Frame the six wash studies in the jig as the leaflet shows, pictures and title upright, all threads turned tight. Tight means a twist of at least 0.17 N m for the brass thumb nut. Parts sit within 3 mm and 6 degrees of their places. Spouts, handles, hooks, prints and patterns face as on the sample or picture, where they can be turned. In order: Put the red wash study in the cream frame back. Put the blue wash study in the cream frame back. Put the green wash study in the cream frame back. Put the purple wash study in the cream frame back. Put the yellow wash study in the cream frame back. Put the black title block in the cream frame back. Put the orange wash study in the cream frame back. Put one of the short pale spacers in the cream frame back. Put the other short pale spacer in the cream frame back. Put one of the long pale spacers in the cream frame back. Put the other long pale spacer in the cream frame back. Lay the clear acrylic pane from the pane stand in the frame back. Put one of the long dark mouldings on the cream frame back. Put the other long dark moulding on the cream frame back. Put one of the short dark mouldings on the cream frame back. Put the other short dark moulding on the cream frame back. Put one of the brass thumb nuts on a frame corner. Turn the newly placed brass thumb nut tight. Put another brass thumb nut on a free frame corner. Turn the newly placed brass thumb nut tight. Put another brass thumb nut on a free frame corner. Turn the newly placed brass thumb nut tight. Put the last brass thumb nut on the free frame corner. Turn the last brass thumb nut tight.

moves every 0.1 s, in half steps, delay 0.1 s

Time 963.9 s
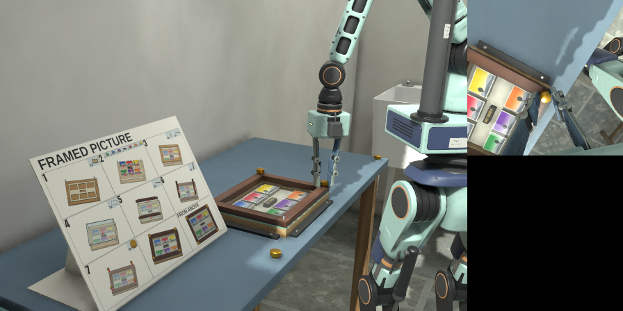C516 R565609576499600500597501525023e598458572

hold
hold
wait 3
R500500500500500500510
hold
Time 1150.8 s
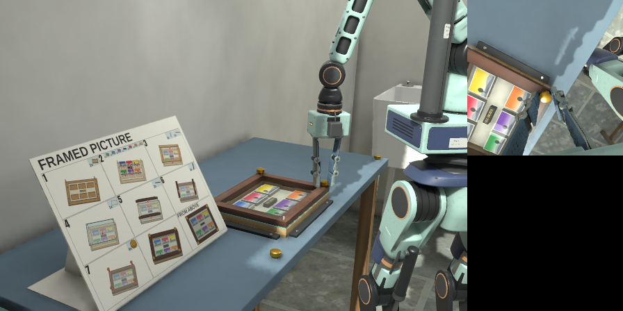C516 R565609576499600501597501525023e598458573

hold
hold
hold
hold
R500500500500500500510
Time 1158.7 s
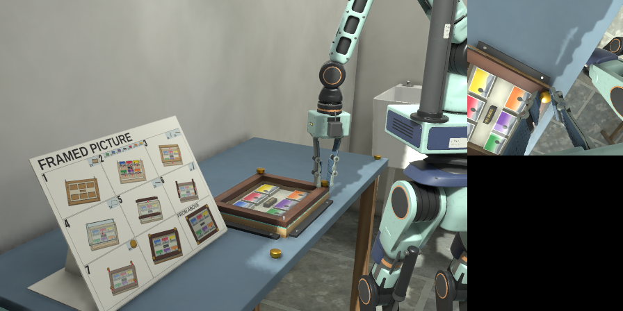C516 R565609576499600500597501525024e599458573

hold
R500502500500500500479
hold
hold
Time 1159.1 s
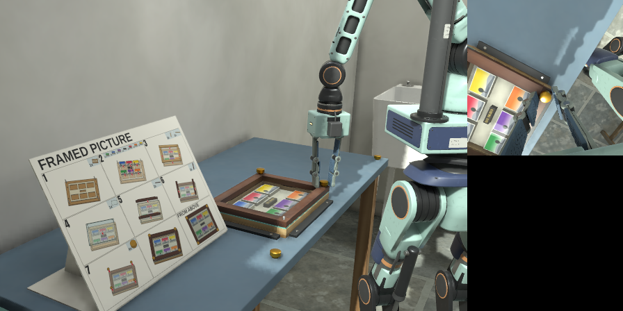C516 R565609576499600500597501524031e599458573

hold
hold
hold
hold
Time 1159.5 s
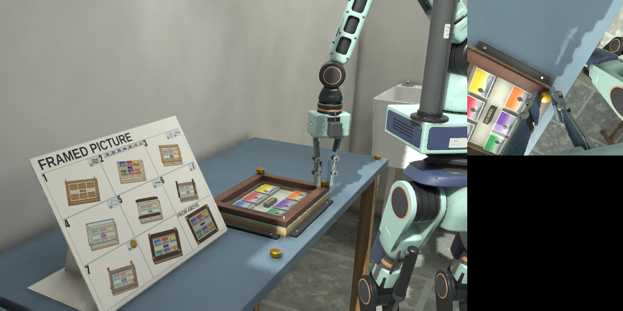C516 R565609576499600500597501525022e598458573

hold
R500500500500500500510
hold
hold
R500502500
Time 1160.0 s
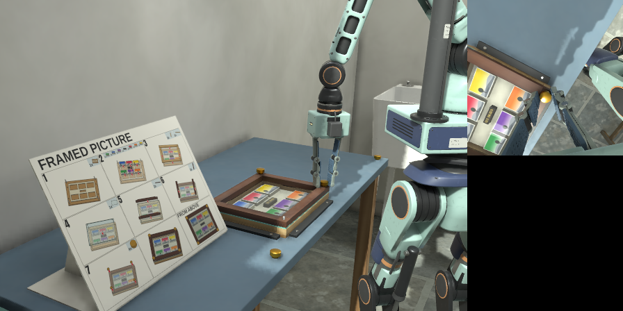C516 R565609576499600500597501525032e599458573

R500502500500500500480
hold
hold
hold
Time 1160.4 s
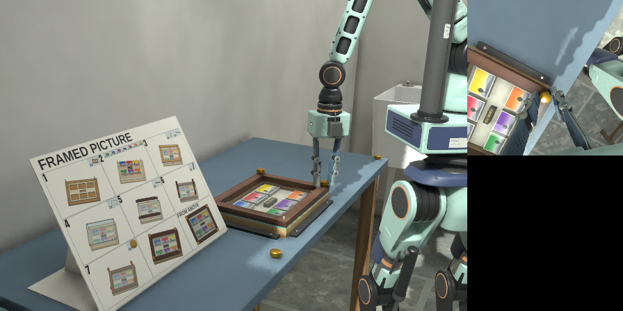C516 R565609576499600500597501524023e598458573

hold
hold
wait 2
R500500500500500500510
hold
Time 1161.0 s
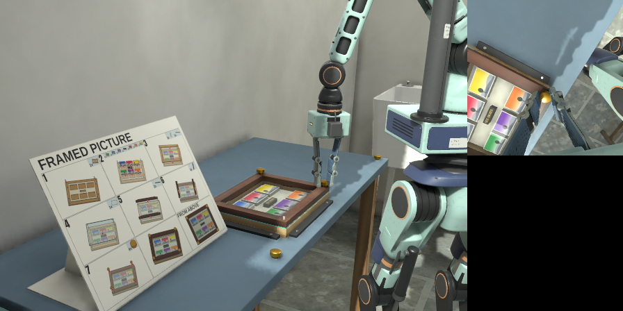C516 R565609576499600500597501524022e598458573

hold
hold
R500502500500500500479
hold
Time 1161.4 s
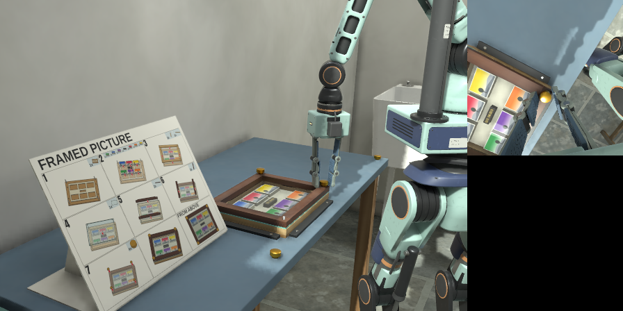C516 R565609576499600500597501524032e599458573

hold
hold
hold
hold
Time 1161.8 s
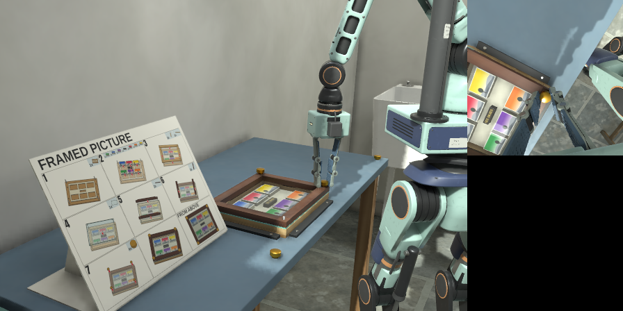C516 R565609576499600500597501524022e598458573

hold
hold
R500500500500500500510
hold
hold
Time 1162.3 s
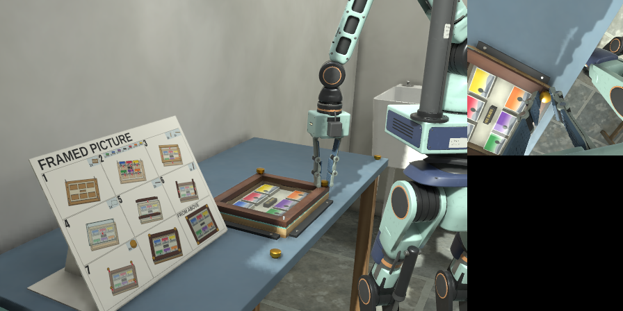C516 R564609576499600500597501524029e599458573

hold
R500502500500498500479
hold
R498502500500500500500
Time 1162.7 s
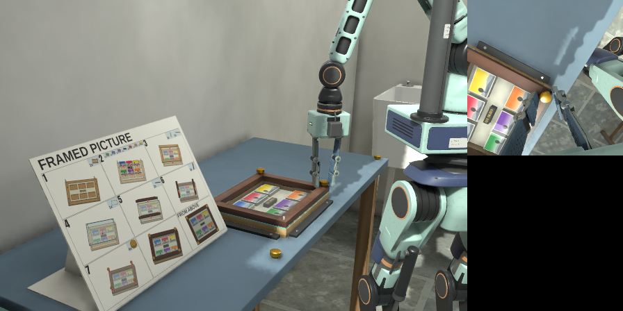C516 R565609576499600500597501525026e598458573

hold
hold
hold
hold
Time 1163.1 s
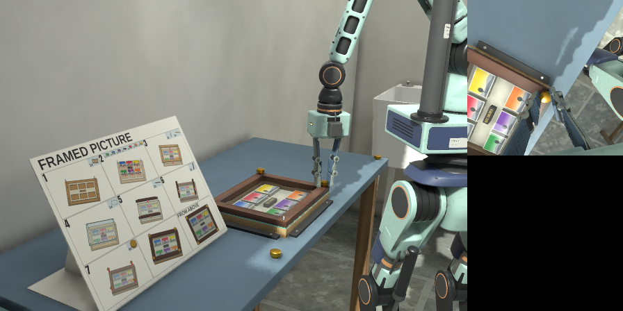C516 R565609576499600500597501525022e598458573

hold
R500500500500500500510
R500500500500500500509
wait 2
R500502500500500500480
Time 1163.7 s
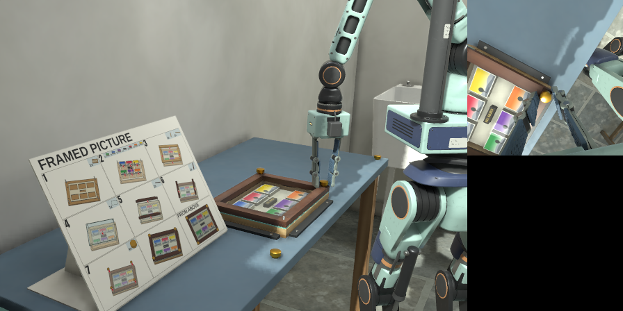C516 R564609576499600500597501525032e599458573

hold
hold
hold
hold
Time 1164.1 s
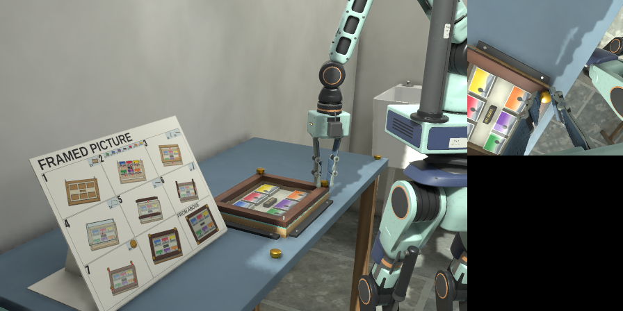C516 R565609576499600500597501525023e598458573

hold
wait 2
R500500500500500500510
R500500500500500500509
hold
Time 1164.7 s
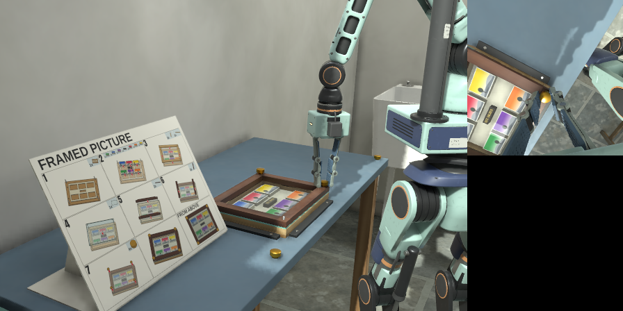C516 R564609576499600500597501525028e598458573

hold
R500502500500500500480
hold
hold
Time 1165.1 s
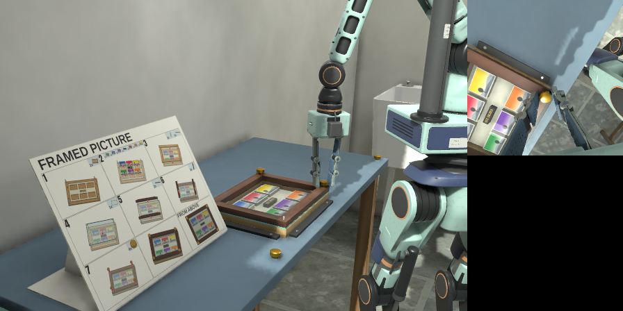C516 R565609576499600500597501525023e598458573

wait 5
R500500500500500500510
hold
hold
hold
hold
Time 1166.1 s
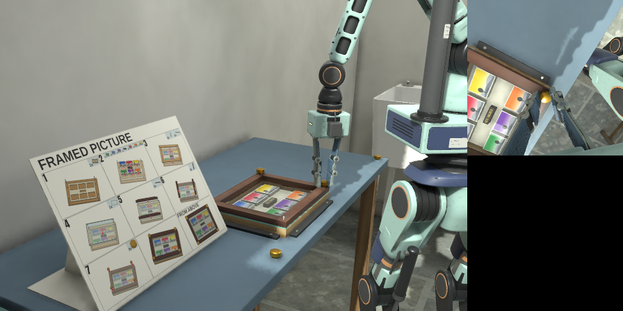C516 R565609576499600500597501525022e598458573

hold
hold
hold
R500502500500500500479
hold
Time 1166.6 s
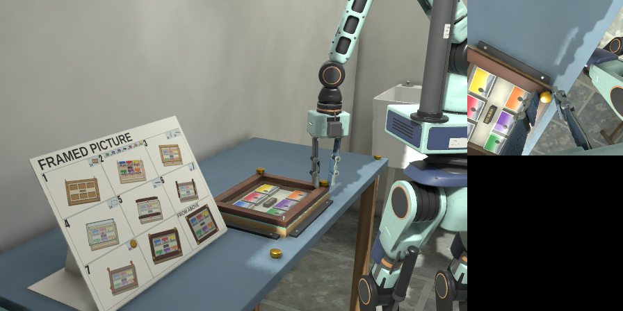C516 R564609576499600500597501525032e598458573

hold
hold
hold
hold
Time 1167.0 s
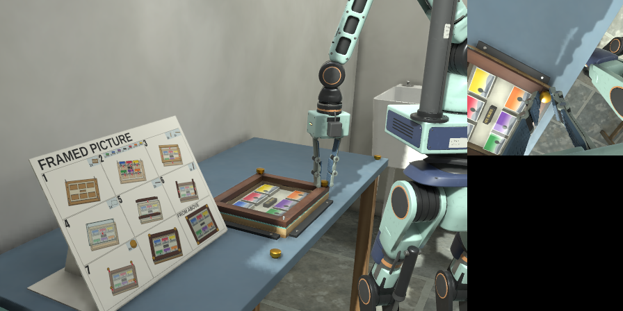C516 R565609576499600500597501525023e598458573

hold
hold
R500500500500500500510
R500500500500500500509
hold
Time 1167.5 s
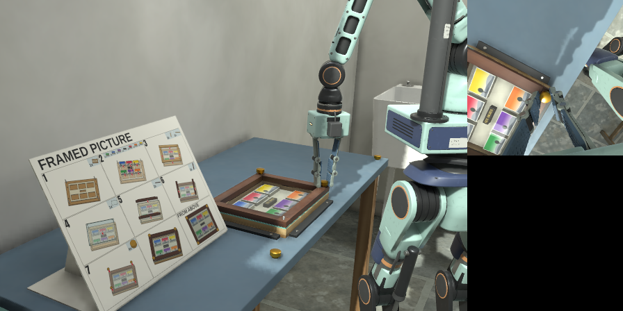C516 R565609576499600500597501525030e598458573

hold
R500502500500500500490
R500502500500500500480
hold
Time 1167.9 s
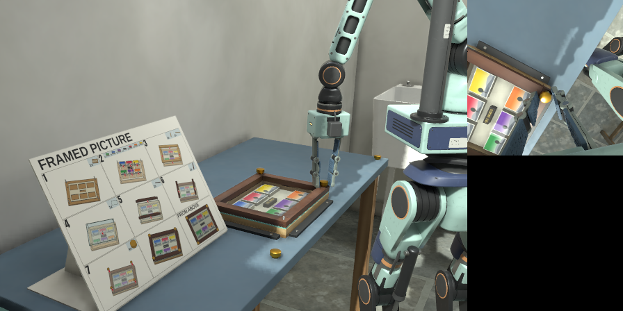C516 R565609576499600500597501525024e598458573

hold
hold
hold
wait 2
R500500500500500500510
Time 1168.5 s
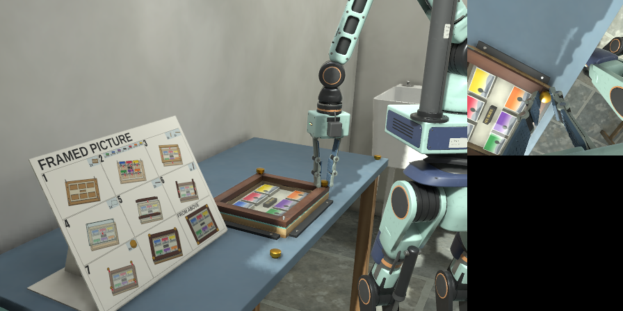C516 R565609576499600500597501525022e598458573

R500500500500500500509
hold
hold
R500502500500500500480
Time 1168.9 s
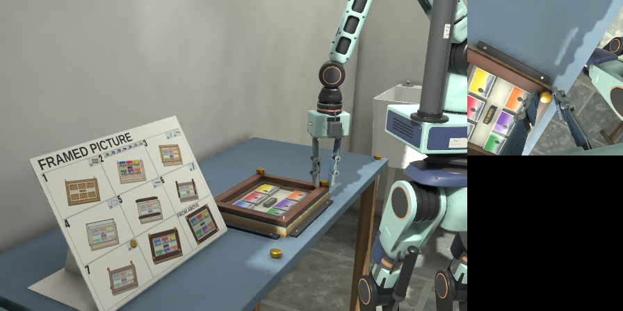C516 R565609576499600500597501525032e598458573

hold
hold
hold
hold
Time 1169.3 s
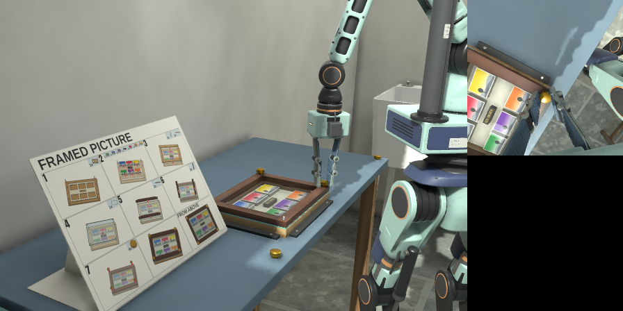C516 R565609576499600501597501525022e598458573

hold
hold
hold
R500500500500500500510
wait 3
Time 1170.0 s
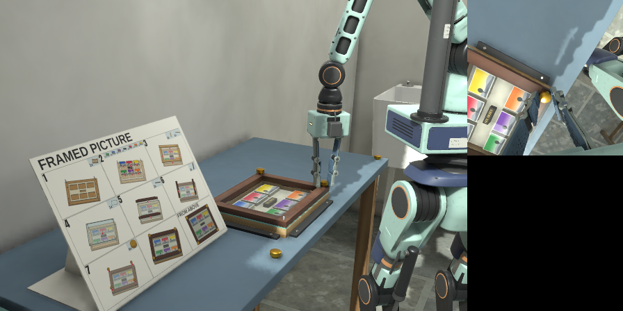C516 R565609576499600501597501525032e599458573

R500502500500500500479
hold
hold
hold
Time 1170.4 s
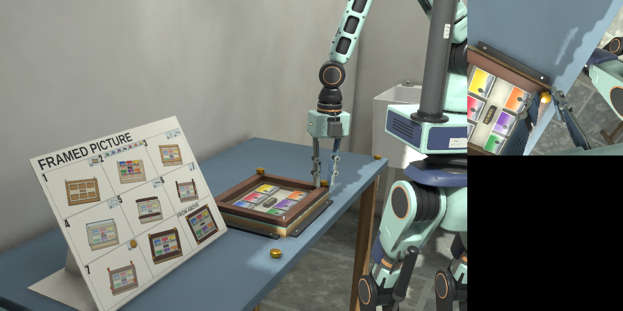C516 R565609576499600501597501525023e598458573

hold
hold
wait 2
R500500500500500500510
hold
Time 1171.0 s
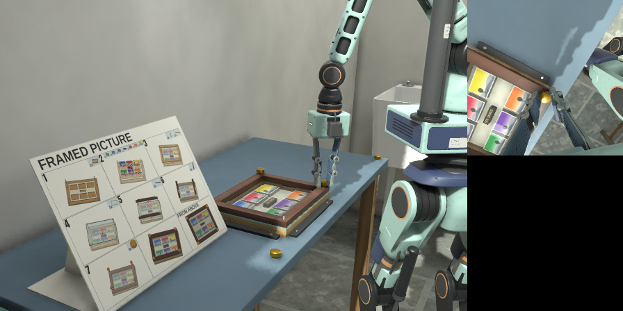C516 R565609576499600501597501525022e598458573

hold
hold
R498502500500500500479
hold
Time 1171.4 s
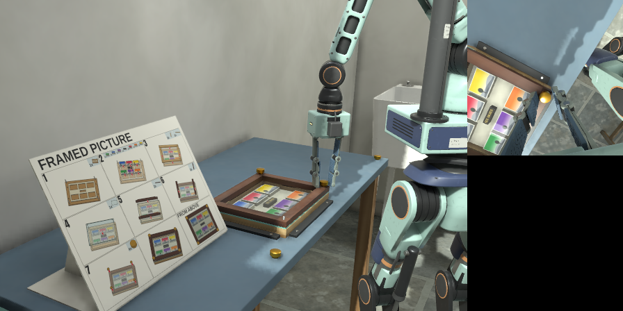C516 R565609576499600501597501525032e599458573

hold
hold
hold
hold
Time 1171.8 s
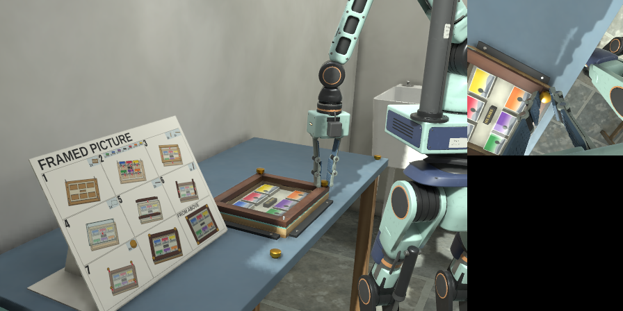C516 R565609576499600501597501524022e598458573

hold
hold
R500500498500500500510
hold
hold
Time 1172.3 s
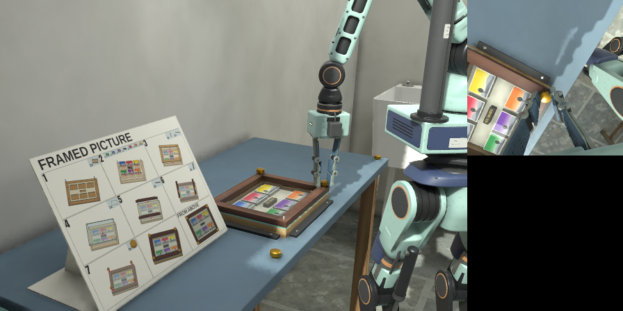C516 R565609576499600501597501524032e599458573

hold
R500502502500500500479
hold
hold
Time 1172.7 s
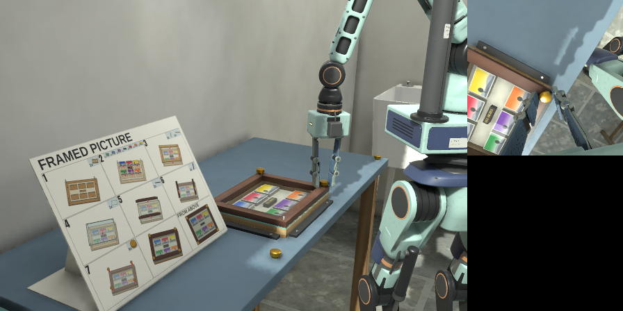C516 R565609576499600501597501524024e598458573

hold
hold
hold
hold
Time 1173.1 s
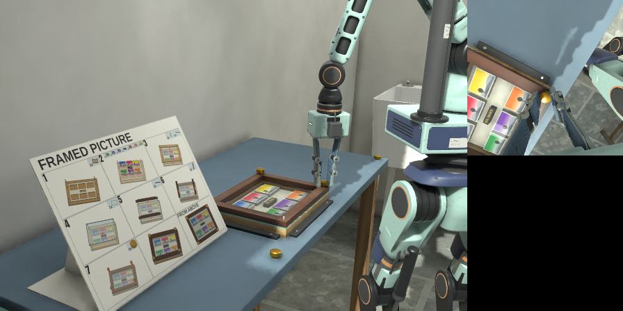C516 R565609576499600501597501524022e598458573

hold
R500500500500500500510
hold
hold
hold
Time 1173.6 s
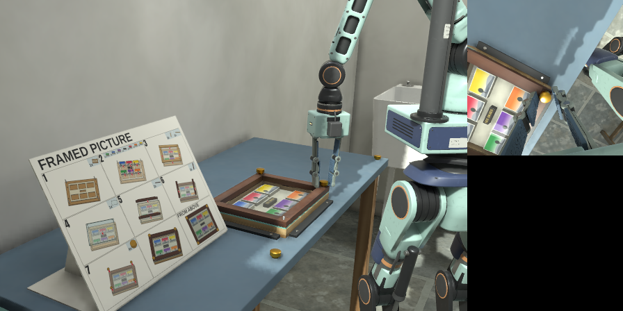C516 R565609576499600500597501524032e598458573

R500502500500500500490
R500502500500500500490
R500502500500500500490
R500500498500500500488
